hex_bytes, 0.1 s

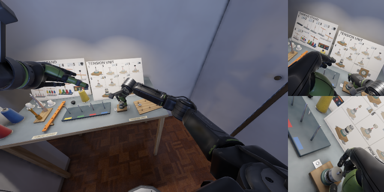R -158 476 494, 1 100 -1, -68 1 73, 26, tips 15 18 107, 16 74 108, 7 44 68, -10 41 60, -22 40 54. L -236 173 301, 52 66 54, 74 -4 -67, 96, tips 15 12 123, 21 -106 124, 4 -106 125, -13 -107 122, -28 -104 102. Camera 522, 0 63 77, 100 0 0

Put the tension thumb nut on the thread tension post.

7FD7FE7F7800800800BC880080080080080080080080480C800800800800800800800800800800800800000800800800800800800800800800800800800800800800
